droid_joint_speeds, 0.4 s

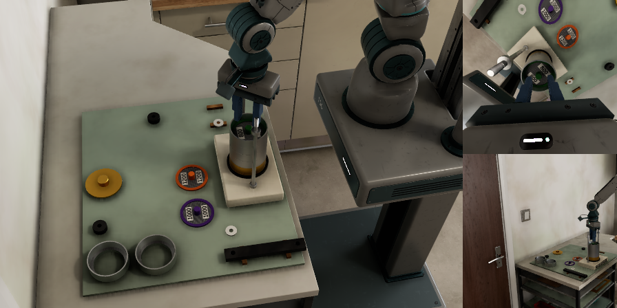R joints 7 3 21 131 -2 46 -38, 385 78 187, 0 0 -100, 80 -60 0, 29. Torso joints 610. Base. Camera 580 893 1059, -13 -63 -76, -98 19 0

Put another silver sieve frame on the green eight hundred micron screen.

[-0.06, 0.32, -0.02, -0.50, -0.14, 0.20, 0.11, 0.73, 0.000, 0.000, 0.000, 0.000]
